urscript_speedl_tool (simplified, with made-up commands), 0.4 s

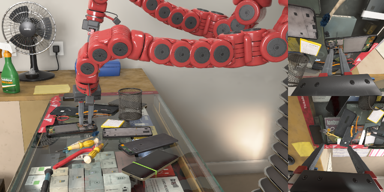R -212 205 1266, -21 98 -1, 4 0 -100, 80. L -191 378 1033, -14 91 39, -94 0 -33, 17. Camera 1183, 0 27 96, 100 0 0

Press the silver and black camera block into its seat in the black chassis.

right: speedl(in_tool([0.000, 0.000, 0.000, 0.00, 0.00, 0.00]), a=5)
right: rq_move(0)
left: speedl(in_tool([-0.013, -0.001, -0.033, 0.00, 0.00, 0.00]), a=5)
left: rq_move(222)
